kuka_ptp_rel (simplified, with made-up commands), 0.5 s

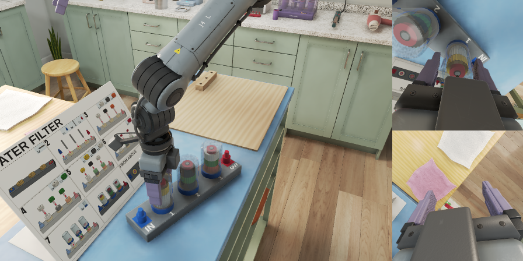R joints -8 3 12 128 23 -92 -17, 429 -382 353, 46 -14 -88, -29 -96 0, 94. L joints 51 21 -68 29 -59 -20 -151, 545 320 92, 0 0 -100, 82 57 0, 66. Torso joints 757. Base. Camera 839 780 638, -54 -61 -58, -74 67 -1

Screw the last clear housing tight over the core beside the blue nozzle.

R: PTP_REL {A1 -0.09, A2 -0.05, A3 0.06, A4 0.05, A5 0.00, A6 0.01, A7 -0.07}
L: PTP_REL {A1 -0.31, A2 11.30, A3 3.79, A4 25.88, A5 -11.81, A6 -6.50, A7 15.25}
